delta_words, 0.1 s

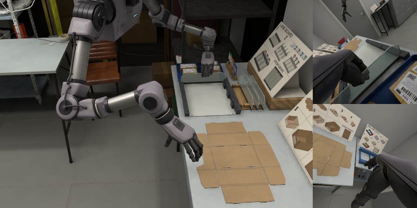R 73 746 756, 0 100 0, 93 0 -38, 96, tips 15 -12 123, 26 105 124, 5 106 125, -16 106 122, -40 102 103. L 266 953 1598, -2 99 -13, 15 14 98, 0, tips 15 -43 123, 21 -56 125, 5 -53 125, -11 -50 122, -29 -51 110. Base. Camera 1016, -1 59 81, 100 2 0

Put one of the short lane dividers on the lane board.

R right 0 L down 5 tipaway 0t506465479i498526486m500511494r501506497l500499500
